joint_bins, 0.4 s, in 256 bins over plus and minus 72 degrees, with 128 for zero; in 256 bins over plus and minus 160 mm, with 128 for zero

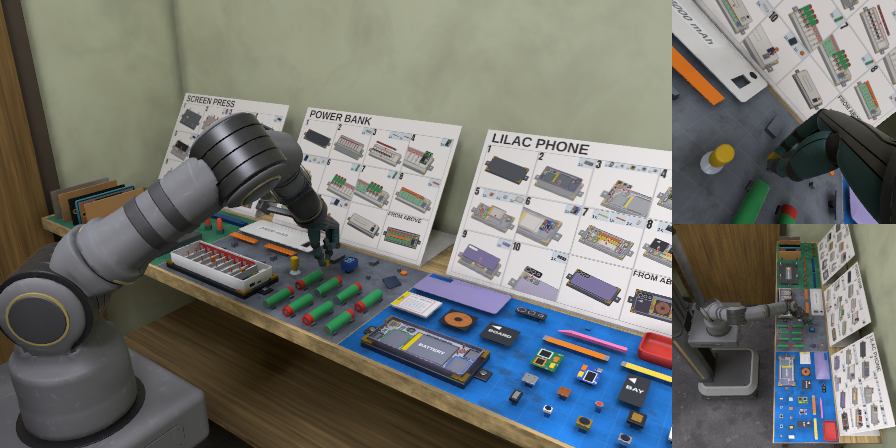R joints 49 53 67 102 -91 39 61, 581 22 31, 0 0 -100, 100 -1 0, 0, tips 13 31 105, 13 49 106, 5 37 58. Torso joints 489. Base. Camera -184 -594 494, 74 57 -37, 60 -80 -2

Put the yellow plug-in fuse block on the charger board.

130 125 132 127 134 130 123 0 128 128 128 128 128 128 128 128 128 128 128 128 128
